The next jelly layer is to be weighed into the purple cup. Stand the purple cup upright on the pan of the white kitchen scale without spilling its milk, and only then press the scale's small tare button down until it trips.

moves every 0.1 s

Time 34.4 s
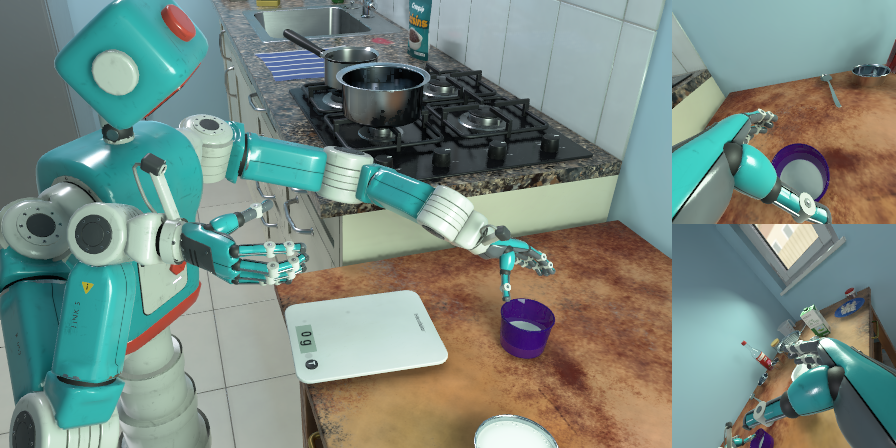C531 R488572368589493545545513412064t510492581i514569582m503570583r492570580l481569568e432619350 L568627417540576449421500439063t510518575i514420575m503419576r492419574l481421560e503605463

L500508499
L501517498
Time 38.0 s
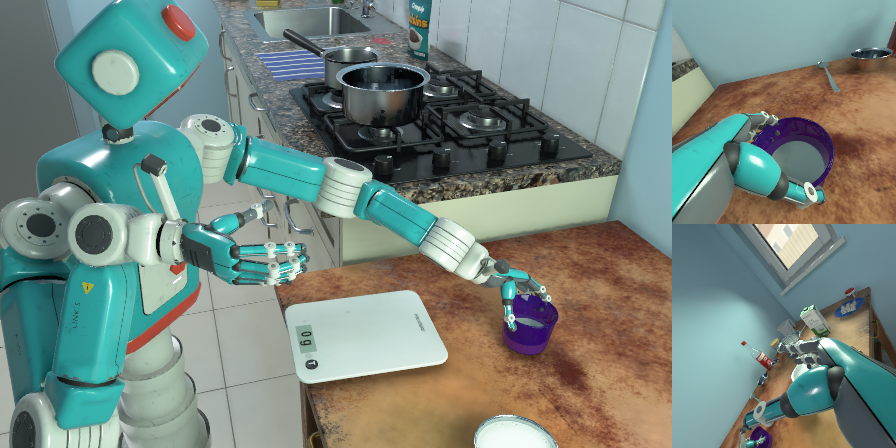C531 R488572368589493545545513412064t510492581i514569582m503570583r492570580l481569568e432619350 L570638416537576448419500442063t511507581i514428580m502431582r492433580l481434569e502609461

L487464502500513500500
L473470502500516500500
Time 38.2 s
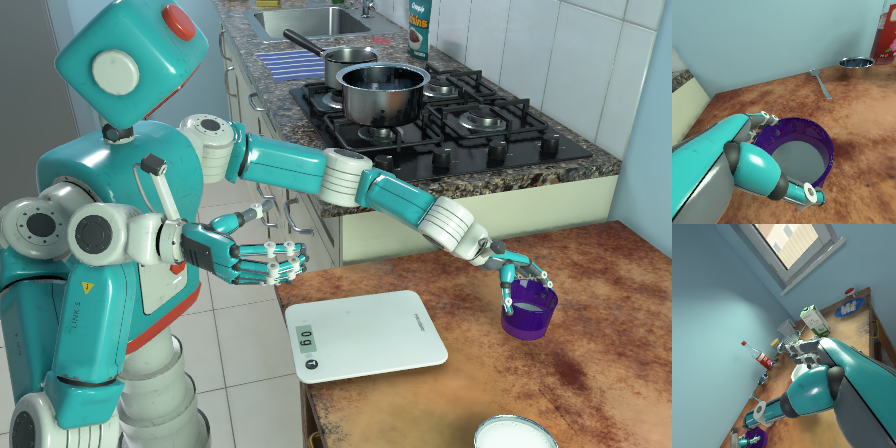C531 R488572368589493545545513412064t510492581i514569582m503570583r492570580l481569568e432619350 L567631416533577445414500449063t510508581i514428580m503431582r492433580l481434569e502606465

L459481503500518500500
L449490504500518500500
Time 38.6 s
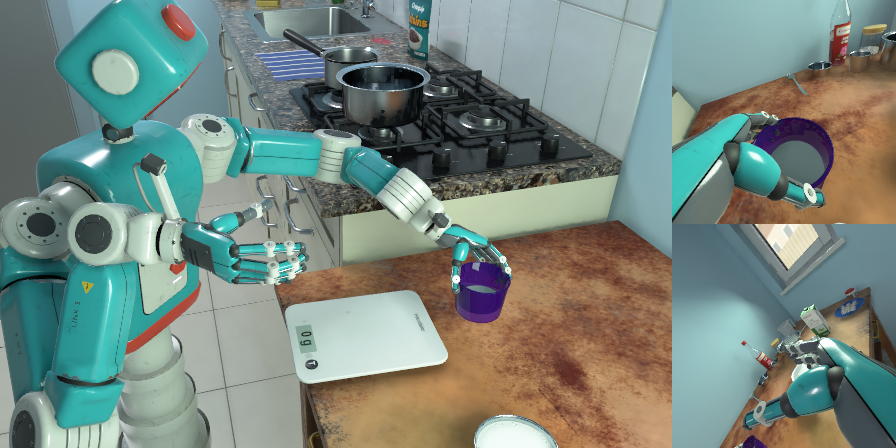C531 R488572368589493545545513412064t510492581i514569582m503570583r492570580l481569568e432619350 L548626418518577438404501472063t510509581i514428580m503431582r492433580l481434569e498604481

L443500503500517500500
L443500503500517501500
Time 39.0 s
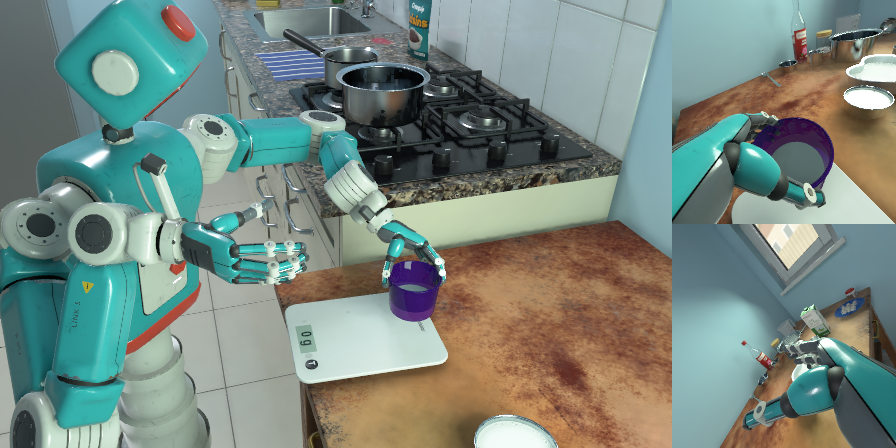C531 R488572368589493545545513412064t510492581i514569582m503570583r492570580l481569568e432619350 L525626419503577436400500496063t510508581i514429580m503431582r492433580l481434569e492601493

L460510502500515500500t498492501r501508501
L475515501500512501500
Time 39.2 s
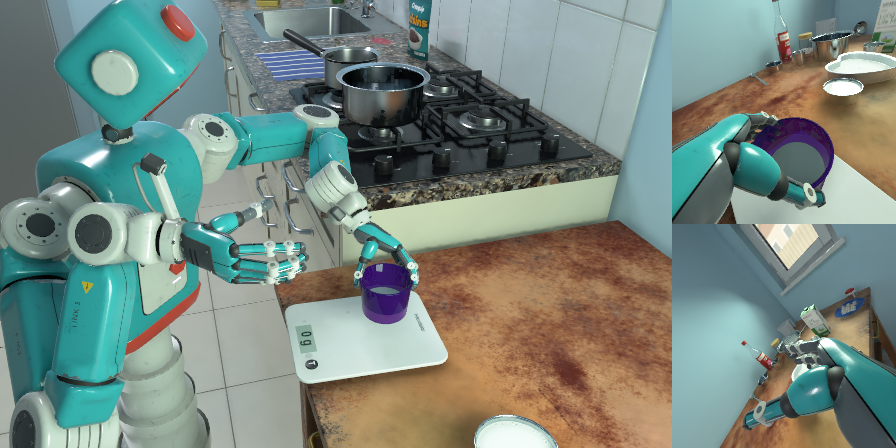C531 R488572368589493545545513412064t510492581i514569582m503570583r492570580l481569568e432619350 L516628419496577436400501507063t510508581i514429580m503431582r492433580l481434569e489600496

L488517501500509501500
L496512500
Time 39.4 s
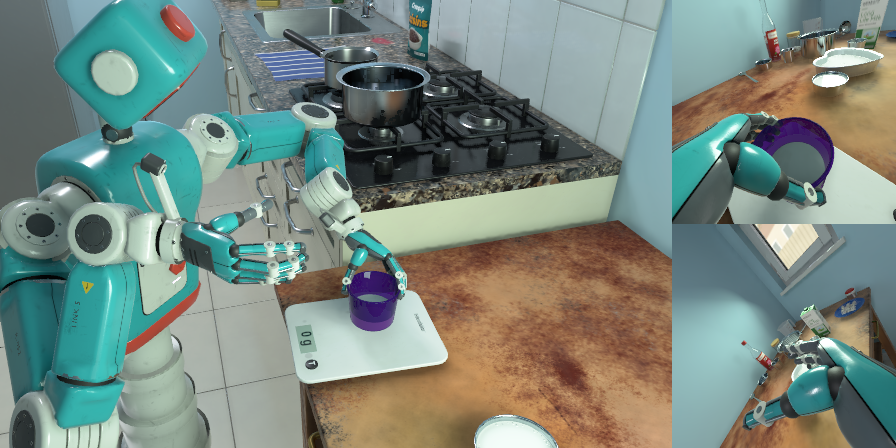C531 R488572368589493545545513412064t510492581i514569582m503570583r492570580l481569568e432619350 L513632419491577437401500514063t511508581i514429580m503431582r492433580l481434569e488600497

hold
hold
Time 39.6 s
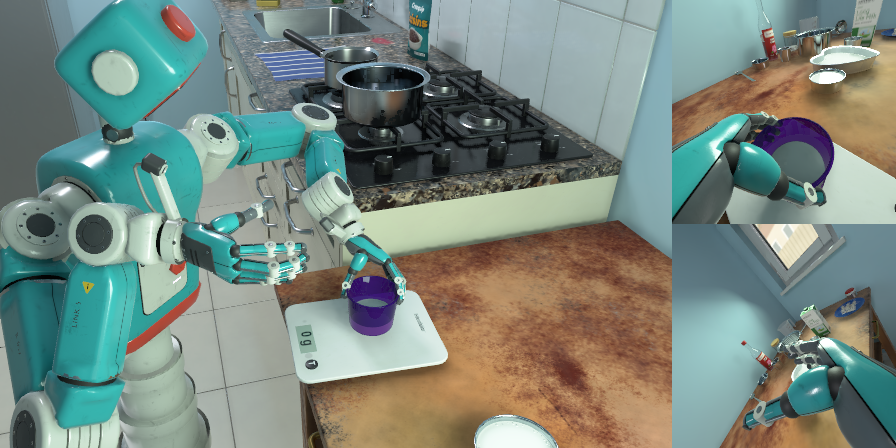C531 R488572368589493545545513412064t510492581i514569582m503570583r492570580l481569568e432619350 L513633419490577437401500515063t511508581i514429580m503431582r492433580l481434569e488601497

hold
hold
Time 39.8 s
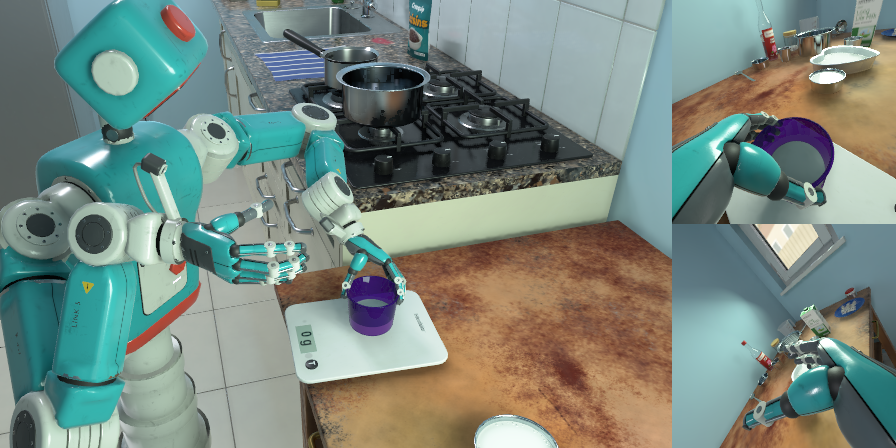C531 R488572368589493545545513412064t510492581i514569582m503570583r492570580l481569568e432619350 L513633419490577437401500515063t511508581i514429580m503431582r492433580l481434569e488601497

hold
L499499499
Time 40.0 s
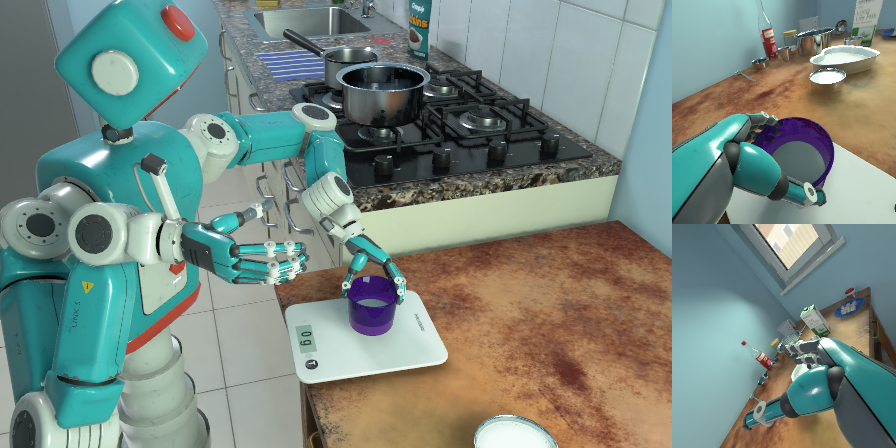C531 R488572368589493545545513412064t510492581i514569582m503570583r492570580l481569568e432619350 L513633419490577437401500515063t511508581i514429580m503431582r492433580l481434569e488601497

hold
hold
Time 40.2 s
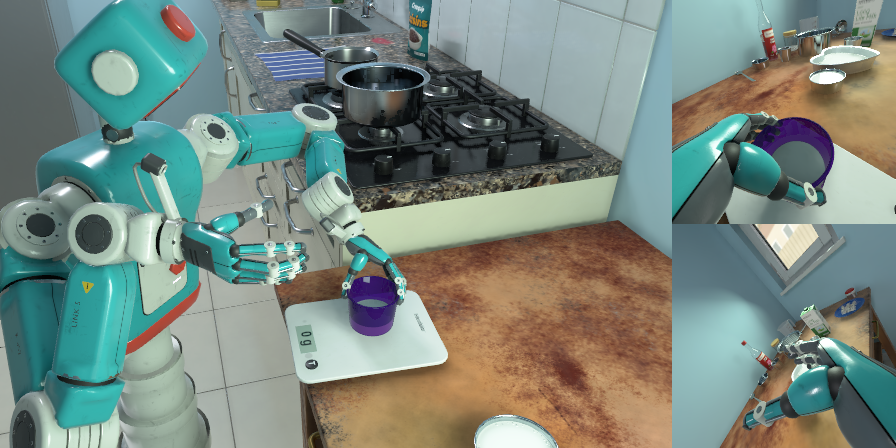C531 R488572368589493545545513412064t510492581i514569582m503570583r492570580l481569568e432619350 L513633419490577437401500515063t511508581i514429580m503431582r492433580l481434569e488601497

hold
L499505500
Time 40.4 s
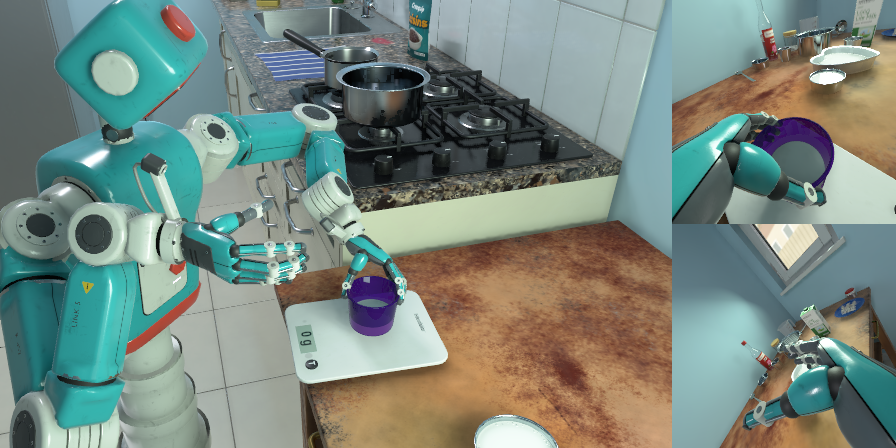C531 R488572368589493545545513412064t510492581i514569582m503570583r492570580l481569568e432619350 L513633419490577437401500515063t511508581i514429580m503431582r492433580l481434569e488601497

L499511500
L499512500
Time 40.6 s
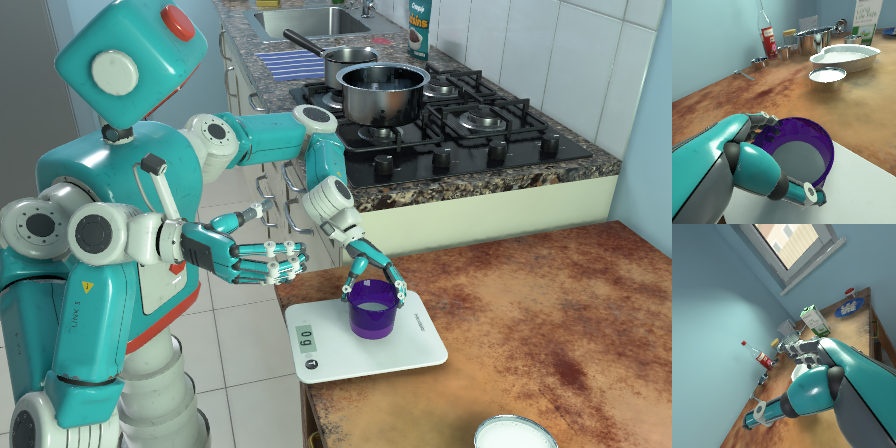C531 R488572368589493545545513412064t510492581i514569582m503570583r492570580l481569568e432619350 L513635419490577437401500515063t511508581i514429580m503431582r492433580l481434569e488602496

L499508500
L498504500
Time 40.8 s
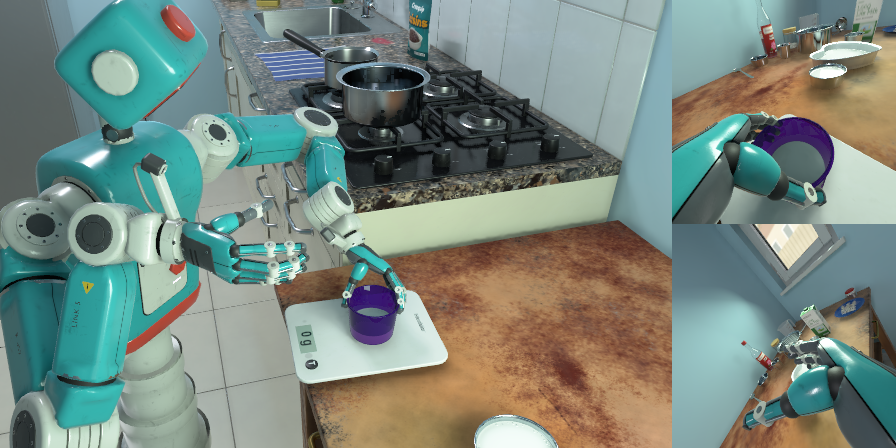C531 R488572368589493545545513412064t510492581i514569582m503570583r492570580l481569568e432619350 L513637419490577437401500515063t511508581i514429580m503431582r492433580l481434569e488603496

hold
hold
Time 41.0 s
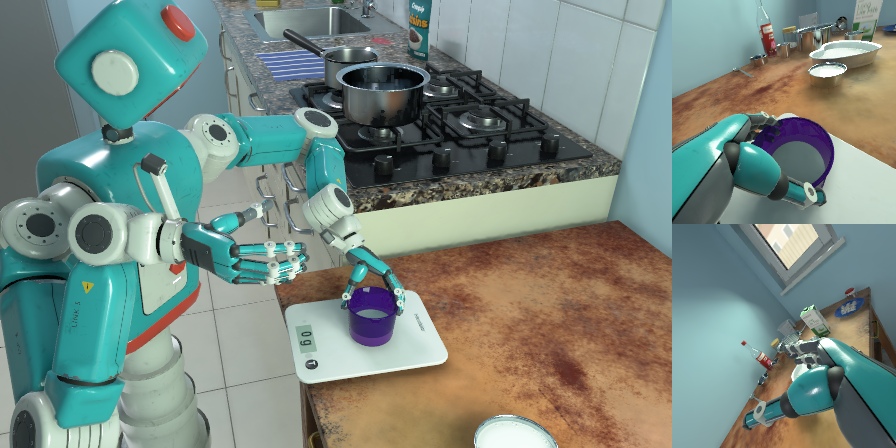C531 R488572368589493545545513412064t510492581i514569582m503570583r492570580l481569568e432619350 L513638419490577437401500515063t511508581i514429580m503431582r492433580l481434569e488603496

hold
Lt498496501i500504502m500507501r501503501
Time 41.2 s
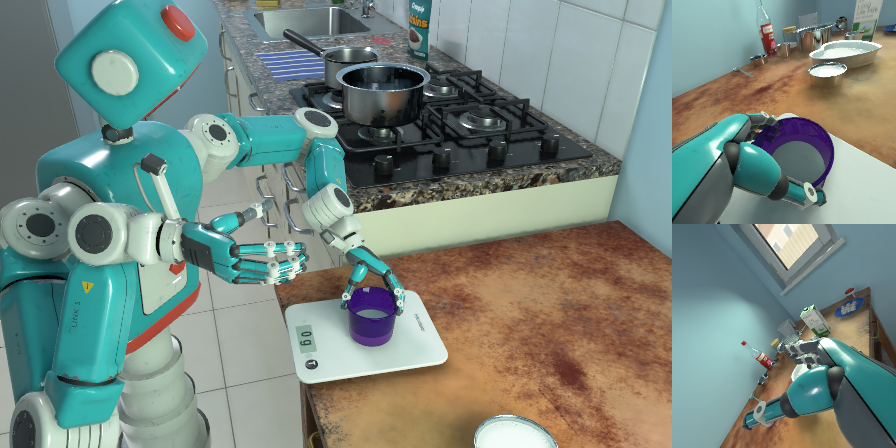C531 R488572368589493545545513412064t510492581i514569582m503570583r492570580l481569568e432619350 L513638419490577437401500515063t511508581i514429580m503431582r492433580l481434569e488603496

Lt499500500i500500501m500500501r500500501l500499500
Lt500502499i500498499m500498500r500498500l500498499
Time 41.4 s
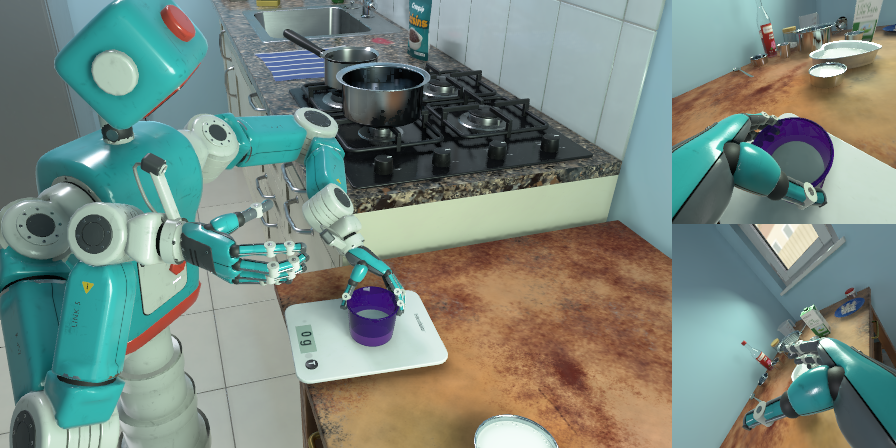C531 R488572368589493545545513412064t510492581i514569582m503570583r492570580l481569568e432619350 L513638419490577437401500515063t511509581i514427580m502430583r492432581l481434569e488603496

Lt500504498i500497497m500497498r500497499l500497498
Lt500508496i500491494m500491494r500486492l500490492
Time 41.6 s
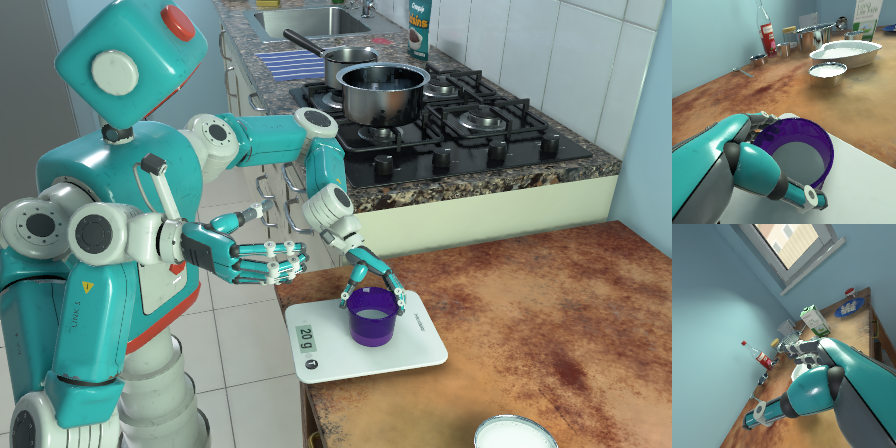C531 R488572368589493545545513412064t510492581i514569582m503570583r492570580l481569568e432619350 L513638419490577437401500515063t511511580i514426579m503428582r491431580l481433568e488603496

Lt499509495m500489493r500488493
Lt498506496i500497498m500492495
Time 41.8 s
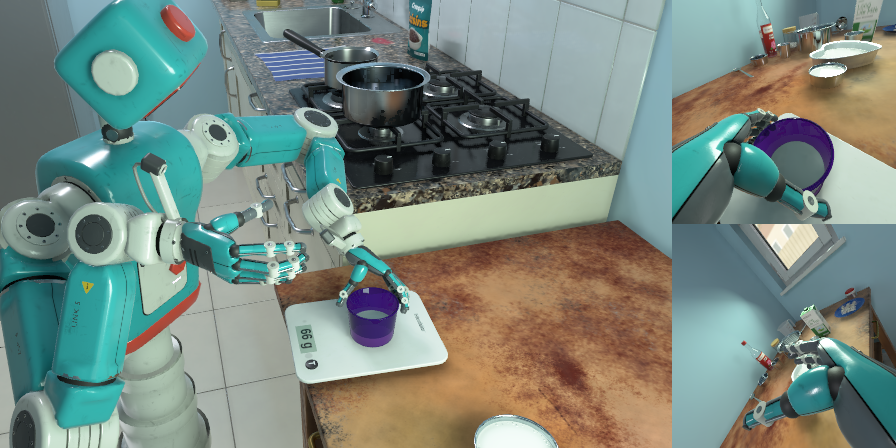C531 R488572368589493545545513412064t510492581i514569582m503570583r492570580l481569568e432619350 L513638419490577437401500515063t510517577i514419574m502421578r491421575l482427565e488603496

Lt499503498m500497498
Lt500501499i500501501
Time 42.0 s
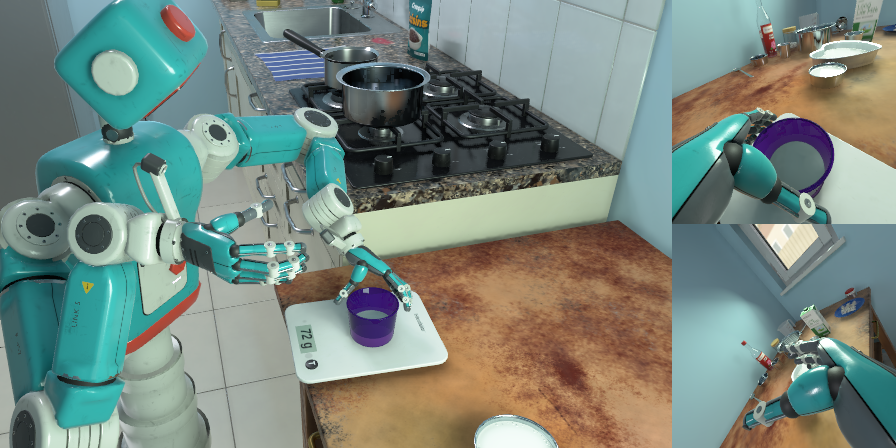C531 R488572368589493545545513412064t510492581i514569582m503570583r492570580l481569568e432619350 L513638419490577437401500515063t509519575i514419574m502418576r491419573l482425563e488603496

hold
Ll500498498
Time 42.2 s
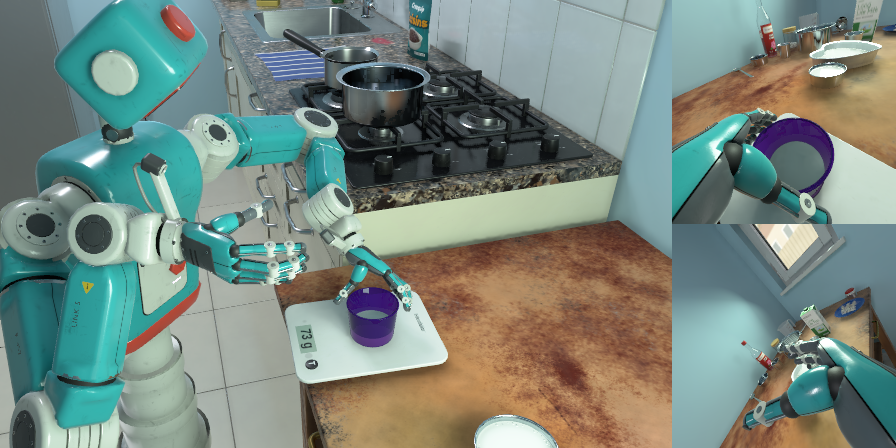C531 R488572368589493545545513412064t510492581i514569582m503570583r492570580l481569568e432619350 L513638419490577437401500515063t510520574i514419575m502418576r491419573l482424562e488603496

hold
Ll499498498
hold
R498495501e504499505 L499495500e500498499
